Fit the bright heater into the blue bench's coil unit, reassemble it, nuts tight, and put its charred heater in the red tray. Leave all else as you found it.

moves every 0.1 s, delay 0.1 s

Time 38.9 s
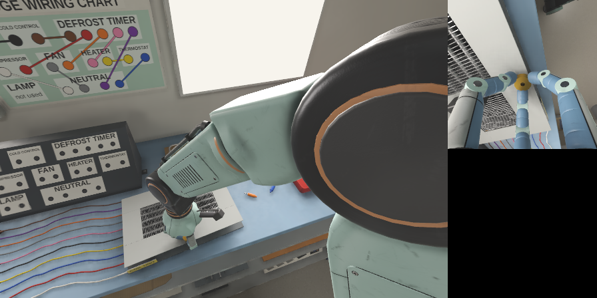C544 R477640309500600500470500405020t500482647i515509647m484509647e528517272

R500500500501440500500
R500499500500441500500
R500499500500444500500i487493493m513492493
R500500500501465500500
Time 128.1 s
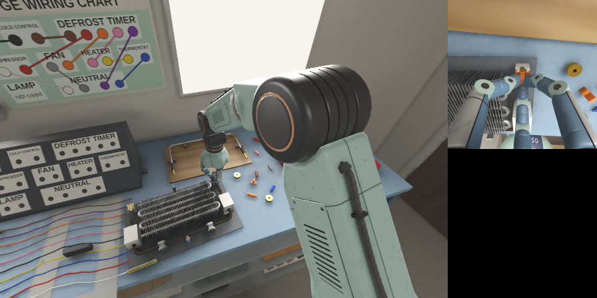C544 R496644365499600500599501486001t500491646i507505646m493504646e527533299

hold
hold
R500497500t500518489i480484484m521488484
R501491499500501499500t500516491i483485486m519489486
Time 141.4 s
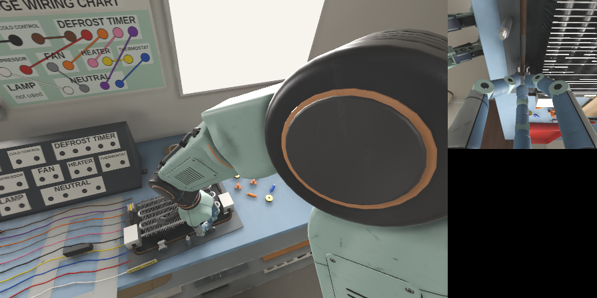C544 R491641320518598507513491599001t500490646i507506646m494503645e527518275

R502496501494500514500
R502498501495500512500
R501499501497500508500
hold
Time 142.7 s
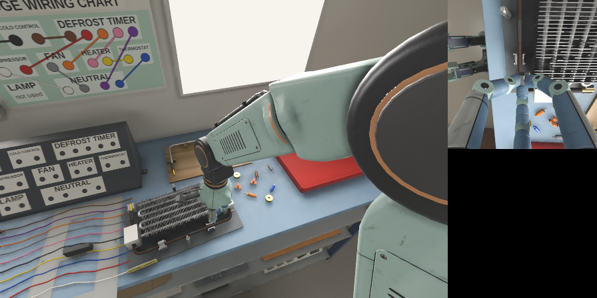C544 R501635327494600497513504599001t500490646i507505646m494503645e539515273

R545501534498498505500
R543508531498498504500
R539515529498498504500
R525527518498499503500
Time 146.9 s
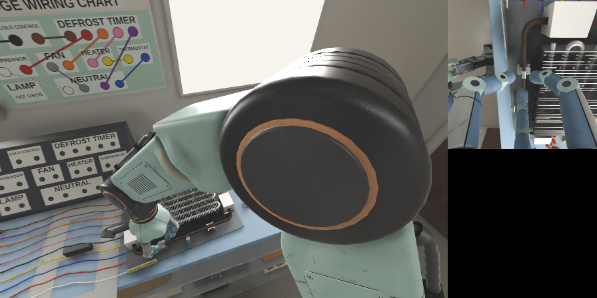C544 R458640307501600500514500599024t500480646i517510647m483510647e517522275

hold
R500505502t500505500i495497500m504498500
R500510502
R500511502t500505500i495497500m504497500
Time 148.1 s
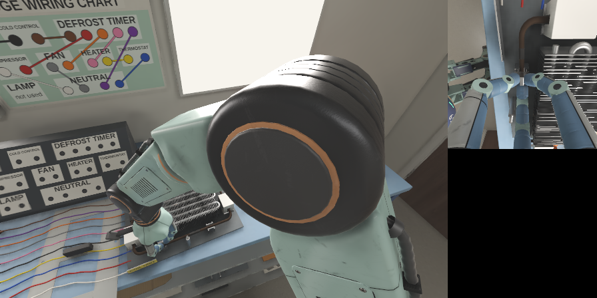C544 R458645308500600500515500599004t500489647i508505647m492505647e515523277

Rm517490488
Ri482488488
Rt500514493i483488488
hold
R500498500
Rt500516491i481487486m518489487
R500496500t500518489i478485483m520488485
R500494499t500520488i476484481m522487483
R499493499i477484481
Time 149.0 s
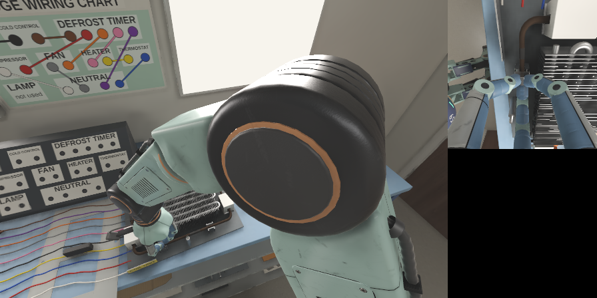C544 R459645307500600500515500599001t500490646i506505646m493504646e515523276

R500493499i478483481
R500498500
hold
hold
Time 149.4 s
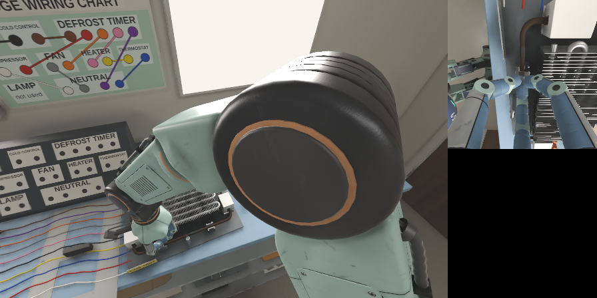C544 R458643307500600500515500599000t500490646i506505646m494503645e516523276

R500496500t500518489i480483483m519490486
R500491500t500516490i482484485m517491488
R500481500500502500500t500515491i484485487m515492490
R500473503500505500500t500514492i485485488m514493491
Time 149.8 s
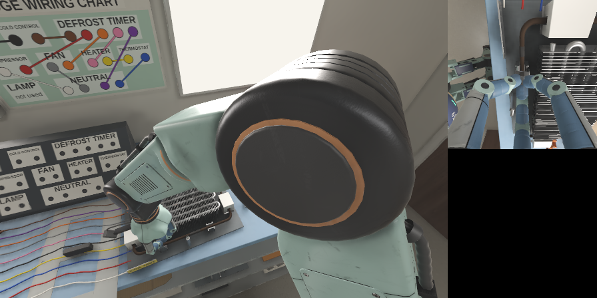C544 R459640307500600500515500599000t500490646i506505646m494503645e518521274

R496473517500507500500i486486489m513494492
R491480532499509500500t500513493i487486489m512494492
R488490542499509500500
R487497548500509500500i488486490m511494493
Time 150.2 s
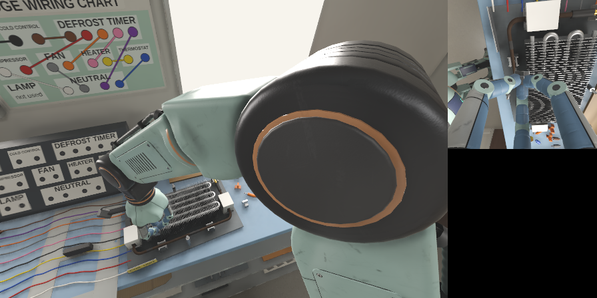C544 R456630317500600499526501596001t500490646i506505646m494503645e517523278

R486500549501509500500
R486501549501508500500
R486501549501508500500m511495493
R486501549500508500500i489486490m511495494
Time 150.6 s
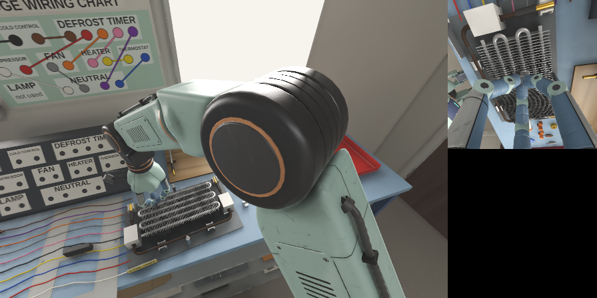C544 R451630338500600499538501592001t500490646i506505646m494503645e510533288

R487501549500509500500
R487505548501509500500m510495494
R489519539501510500500
R492533528501510500500
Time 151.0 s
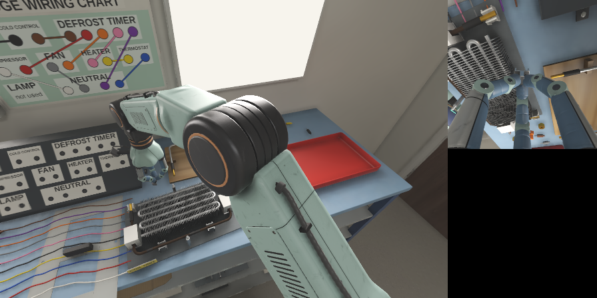C544 R446631359500600499550501586001t500490646i507505646m494503645e503548300

R495538515501509501500
R498536505501507501500
R500528500
R500519499501501500500
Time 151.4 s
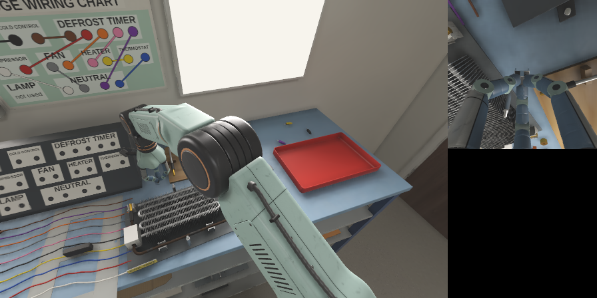C544 R444647364500600499561501579001t500490646i507505646m494503645e499556304

R500510500
Ri489485490m509496495
R500501500
hold
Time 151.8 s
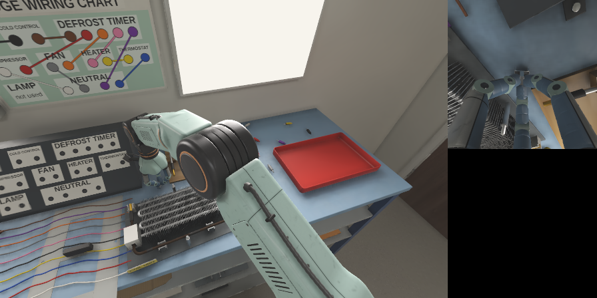C544 R444650364500600500561500579001t500490646i507504646m494503645e499557304

Rt500510495i491489493m507497496
Rt500503499i497496498m502499499
Rt500499500i501500500m499501500
Rt500497500i503501500m497502500
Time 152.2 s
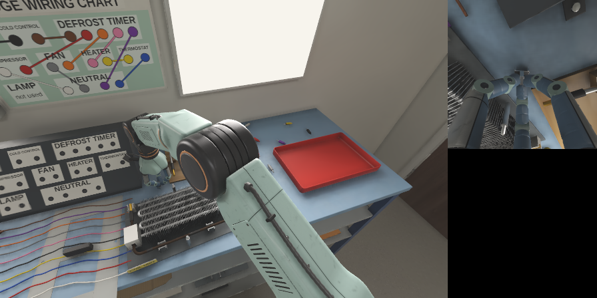C544 R444650364500600500561500579003t500488647i507505647m493504646e499557304

Rt500495500i504502500m496502500
Rt500483499i517509499m485509500
R500497500500499500500t500472499i526514499m476514501
R500485500500493500500t500473500i527515500m473516501
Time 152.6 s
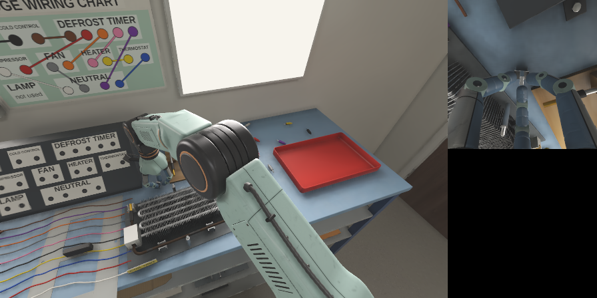C544 R444650364500600500560500580034t500472647i521512646m481511646e499557304

R500473499500484500500
R500468497500468500500
R499470495500454500500
R497476488500447500500
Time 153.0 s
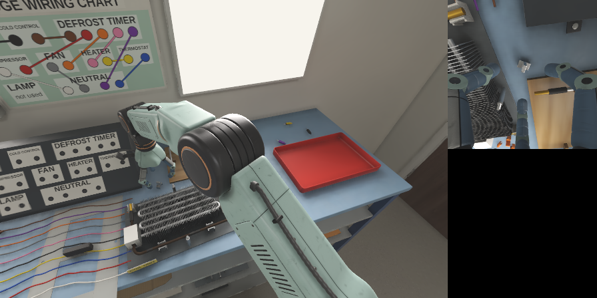C544 R444637363500600500511500599074t500455647i539523646m462522647e501552302

R496483481500446500500
R495491472500445500500
R493497467500445500500
R492499466500447500500
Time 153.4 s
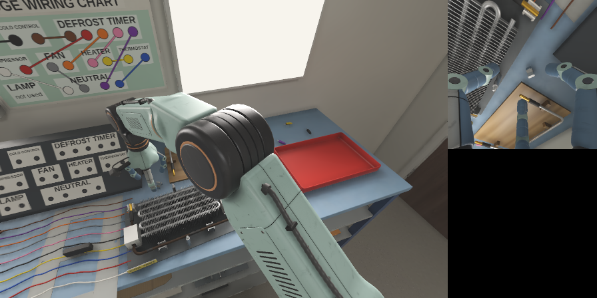C544 R441633352499600500443500582074t500455647i539523646m461522647e502544296

R492500464500446499500
R493500463500445500500
R493500464500446500500
R493499465500447500500
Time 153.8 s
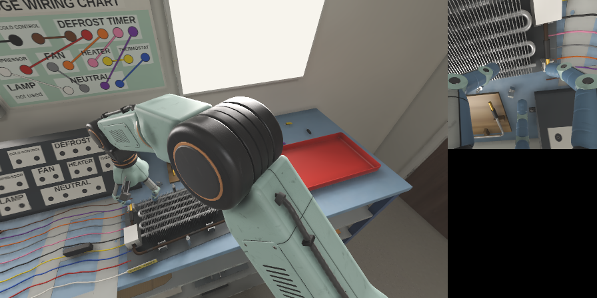C544 R438633337500600500401500515074t500455647i539523646m461522647e502538288

R493500465500446500500
R493500464500446500500
R492500464500446500500
R493502466500447500500
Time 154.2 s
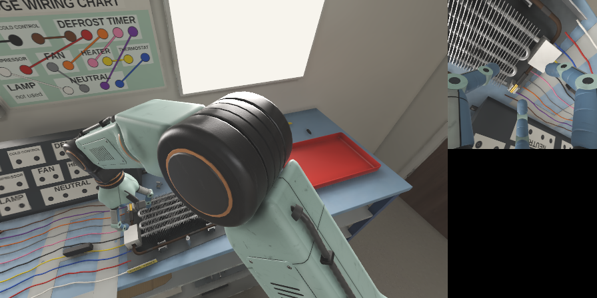C544 R434633321500600500421500439074t500455647i539523646m461522647e502533282

R494505471500448500500
R496512482500453500500
R498517492500462500500
R500513498500477500500
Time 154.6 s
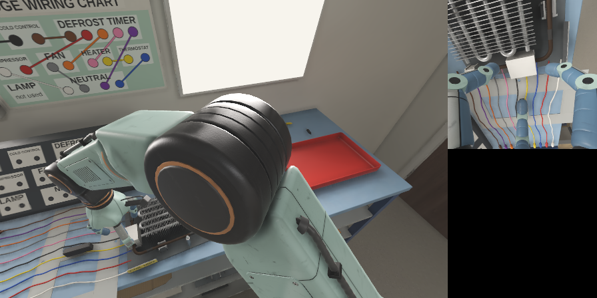C544 R432638313500600500478500402074t500455647i539523646m461522647e501533279

R500505500500492500500
hold
R500500500
R500501500t500505500i496497500m504498500
R501507501
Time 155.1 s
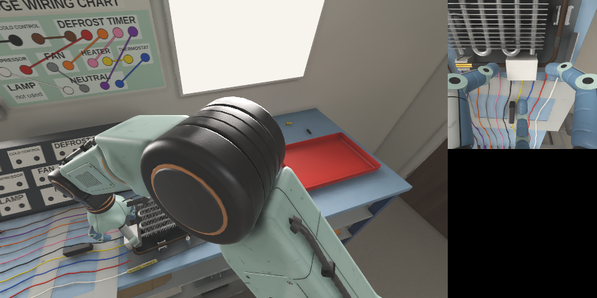C544 R432639313500600500485500401074t500455647i539523646m461522647e500534279

R501513501t500505500m504497500
R500515501t500506500i496498500m504497500
R500512501t500506500i496498500m504497500
R501508500t500506500i496498500m505498500
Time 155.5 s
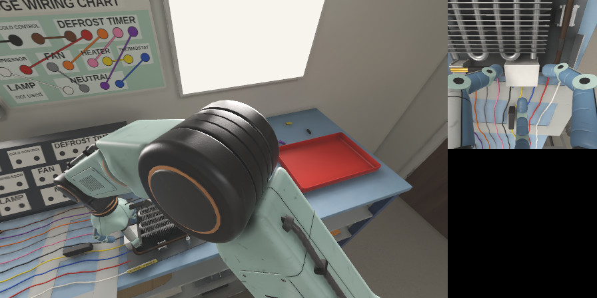C544 R432644313500600500485500401062t500462647i534520646m466519647e498536281

R500505500t500501500i496498500m505498500
Ri499500500m505498500
Ri501500500m505497500
Rm504497500
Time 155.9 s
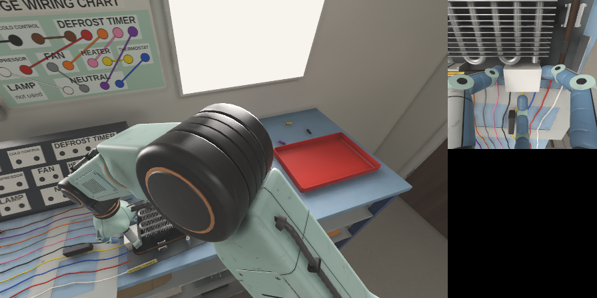C544 R432646313500600500485500401055t500463647i532519647m472517647e498536281

Rm505497500
Rm505497500
Rm505497500
Rm505497500
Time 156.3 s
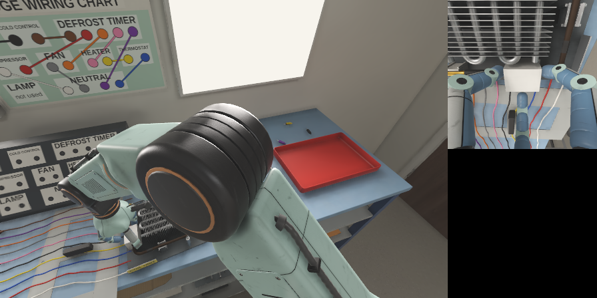C544 R432646313500600500485500401051t500463647i533519647m477513647e498536281

Rm505497500
Rm505497500
Rm505497500
Rm505497500
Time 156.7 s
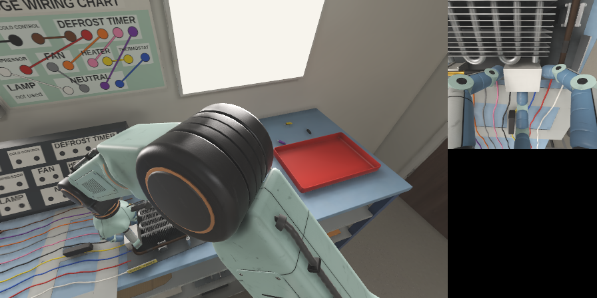C544 R432646313500600500485500401047t500463647i533519647m483510647e498536281

Rm505497500
Rt500504499i497498499m503498498
Rt500509498i491495498m508495495
R501500500t500513496i485492496m513492492
Rt500514496i485491495m515491491
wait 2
R501498500i487491496
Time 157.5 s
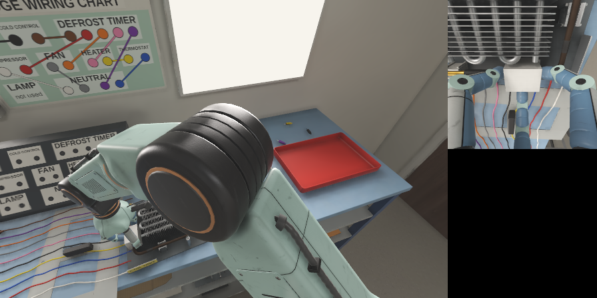C544 R433646313500600500485500401041t500466646i530518646m486508646e498536281

R501497500
R501497500i488490495m511493493
R500497500i488489496m509494495
R500496500
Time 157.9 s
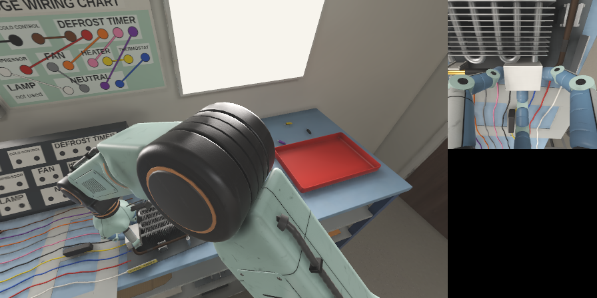C544 R433645313500600500485500401039t500466646i529519646m489506645e499536281

R500496500
R500497500i488488495
hold
hold
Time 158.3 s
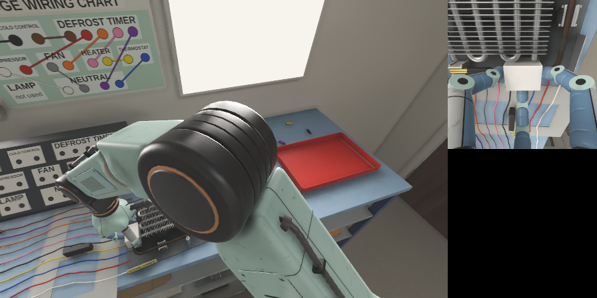C544 R433644313500600500485500401039t500466646i530519646m489506645e499535280

hold
R500496500i488487495m508494496
R500491500
R501480500500503500500
R506472501500508500500
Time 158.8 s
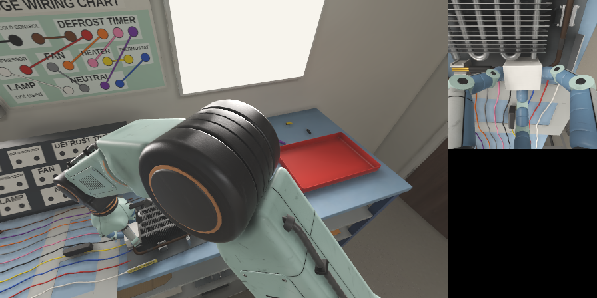C544 R433641313500600500485500401039t500466647i530518646m489506645e500533280

R522475505500512500500
R540486510500514500500
R550494513500514500500i488487495m507495496
R552498513500514499500
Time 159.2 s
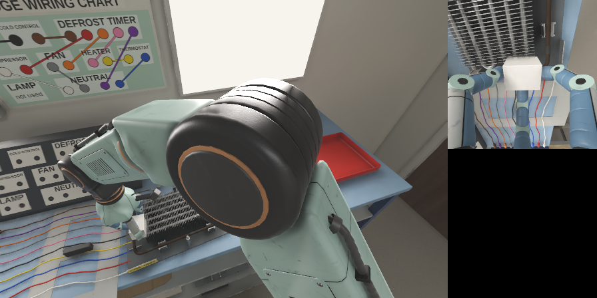C544 R444632316499600500467500406039t500466647i531518646m490506645e512525278

R553500513500514499500
R552500513500514500500
R553500513500514500500
R553500513500514499500i488486495m506495497
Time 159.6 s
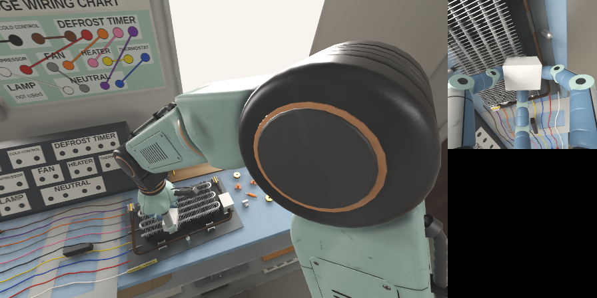C544 R467632321499600500448500414039t500466647i531518646m490506645e525519276

R553500514500514499500
R552500513500513499500
R553500513500513499500
R552500513500513499500
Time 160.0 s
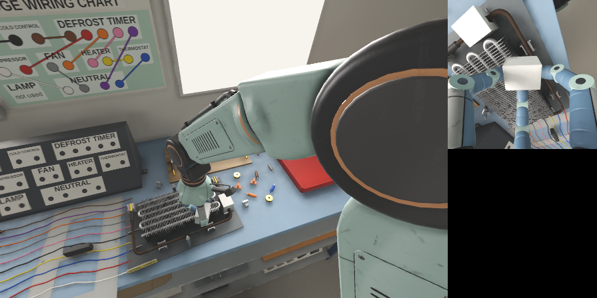C544 R490632326499600500432499427039t500465647i531517646m490506645e535515273

R553500513500514499500m505495497
R552500513500514499500
R552500514500514499500
R551501514500513499500
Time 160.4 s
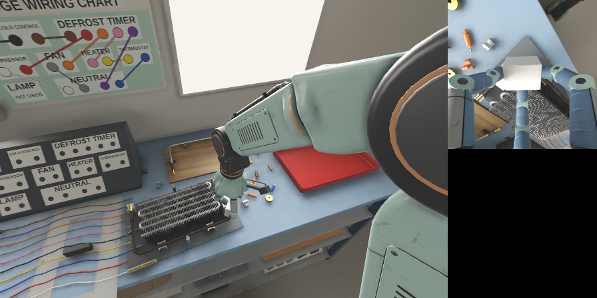C544 R513632331499600500418499443039t500465647i531517646m490506645e541513270

R552501513500513499500m504495498
R553500513500514499500
R552500513500514499500
R552501514500514499500
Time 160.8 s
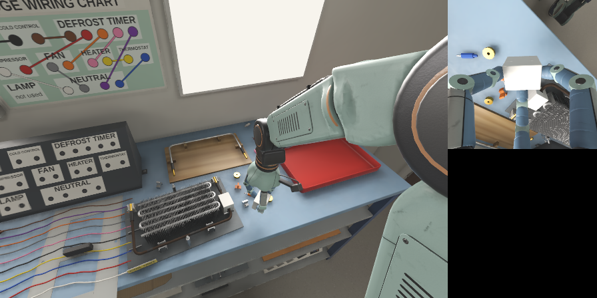C544 R536632336499600500408499461039t500465647i531517646m489506646e545513271

R550506514500514499500
R547513512500515499500
R530525507500514499500
R512534504500512499500
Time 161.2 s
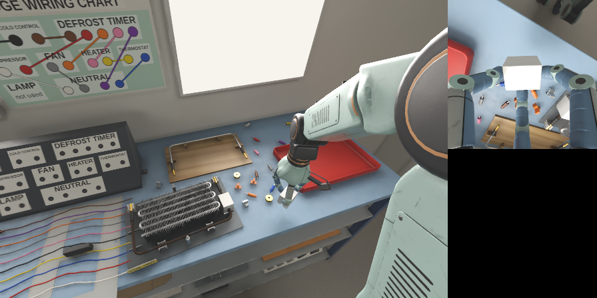C544 R556636340499600500402499481039t500465647i531517646m489506646e549516278

R503532502500508499500
R500522501i488486494m503496497
R500511500
hold
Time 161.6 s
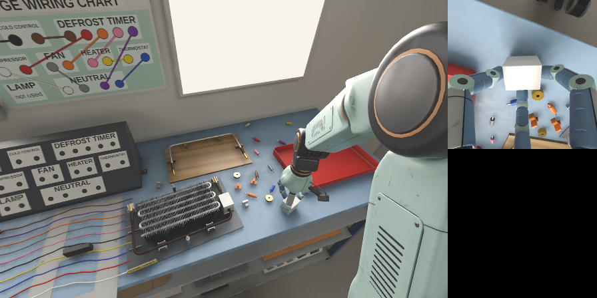C544 R558648341500600499400500491039t500465647i531517646m489506646e550519285

hold
hold
Rt500507498i494493498m501498499
R500500500t500499500i500500501m500500501
Rt500498500i502501500m498501500
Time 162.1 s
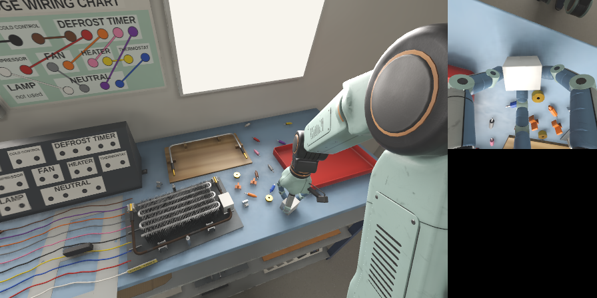C544 R558648341500600500400500491040t500465647i531518646m489506645e550519285

R500501500t500496500i504502500m496502500
Rt500490500i509505500m485508500
R499497500500501500500t500486500i513507500m475515501
R498484500500507500500t500493500i507504500m478513501
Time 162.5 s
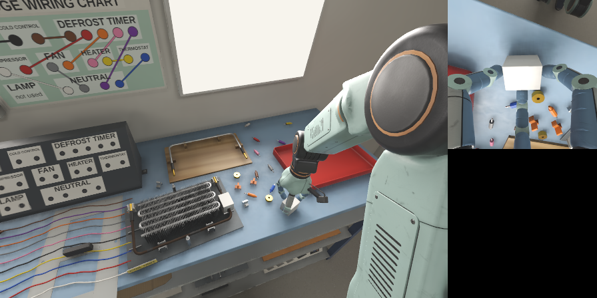C544 R558648341500600500400500491056t500457647i537521646m480511646e550519285

R494473500500516500500t500501500i501500500m485509500
R478477500500531500500t500504500i497498500
R460488500500544500500m497502500
R449495501500550500500
